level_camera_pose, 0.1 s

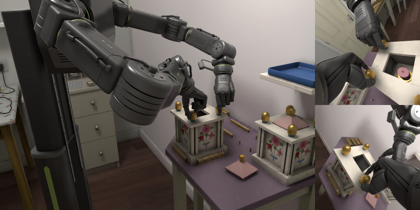R 93 379 834, 0 100 -1, 72 1 70, 11, tips 11 23 104, 15 57 105, 5 36 58, -8 34 52, -18 33 47. L 190 380 875, 0 100 1, 16 -1 99, 14, tips 14 -21 104, 12 -59 105, 6 -37 60, -8 -33 53, -18 -33 48. Base. Camera 555, -2 37 93, 100 6 0
R523595458500600499572501570011t500500500i500500500m500500500r500500500l500500500 L548595469500600501516499599014t500500500i500500500m500500500r500500500l500500500 B500500500

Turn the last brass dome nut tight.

R523595458500600499529501596008t501503500l501500499 L547595469500600501467499594013t501499500
